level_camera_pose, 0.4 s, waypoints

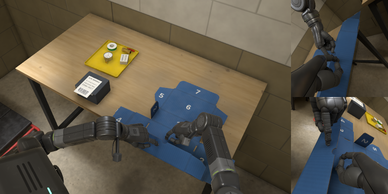R 144 992 572, 3 99 -15, -70 13 70, 0, tips 33 78 95, 27 111 121, 5 40 64, -10 38 59, -22 38 54. L -19 972 559, 4 98 18, -98 8 -19, 0, tips 32 -78 94, 28 -113 120, 6 -40 64, -10 -37 59, -22 -37 55. Base. Camera 1870, 0 77 64, 100 0 0
R536748393503599485430513570000t500500500i500500500m500500500r500500500l500500500 L495743390504598518402508481000t500500500i500500500m500500500r500500500l500500500 B500500500

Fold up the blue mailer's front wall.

R537751393506598482429517569000i502495502 L492739385509597523402512486000i500499499m500499500l499500501
